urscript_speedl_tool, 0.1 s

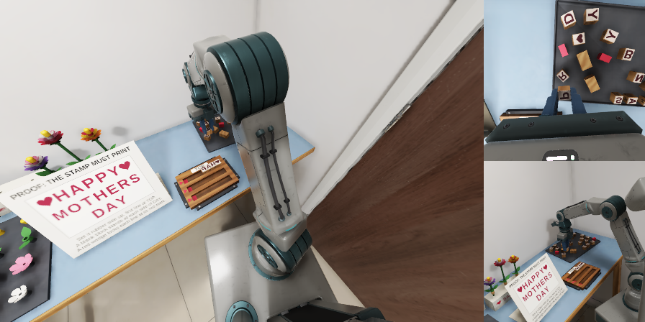R -142 451 525, -1 100 0, 79 1 61, 23. Camera 530, 0 79 62, 100 0 0

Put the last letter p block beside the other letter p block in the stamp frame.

speedl(in_tool([-0.109, -0.166, 0.000, 0.00, 0.01, -1.53]), a=5)
rq_move(255)
